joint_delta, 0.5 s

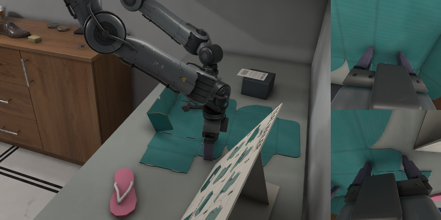R joints 21 4 -25 45 -31 -57 53, 467 -136 16, 1 7 -100, -7 -100 -7, 90. L joints 10 -1 -13 56 -21 -64 -66, 428 107 16, -2 -14 -99, -99 14 0, 70. Torso joints 640. Base. Camera 478 -994 670, -16 84 -52, 98 19 0

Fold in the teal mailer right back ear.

R423538456637581544534499 L502501502473502511496501 T499
